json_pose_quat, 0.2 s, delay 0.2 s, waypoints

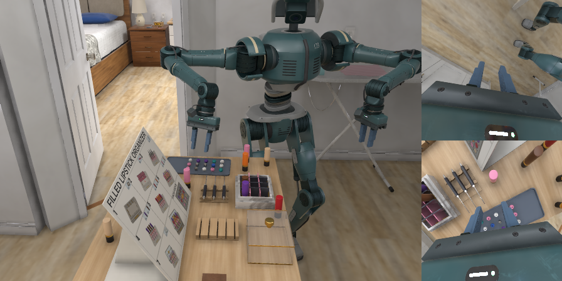R 285 -508 134, 19 -23 -95, -64 -76 6, 42. L 447 104 128, -1 0 -100, -100 -4 1, 33. Base. Camera 1400 -839 736, -85 28 -44, 32 95 -1
{"right": {"position": [0.285, -0.508, 0.134], "rotation": [0.077, 0.929, -0.336, 0.132], "gripper": 0.042}, "left": {"position": [0.447, 0.104, 0.128], "rotation": [0.003, 0.721, -0.693, -0.004], "gripper": 0.033}, "base": [0.000, 0.000, 0.000]}

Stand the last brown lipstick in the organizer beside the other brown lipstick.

{"right": {"position": [0.279, -0.626, 0.129], "rotation": [0.080, 0.910, -0.377, 0.156]}, "left": {"position": [0.447, 0.104, 0.129]}}
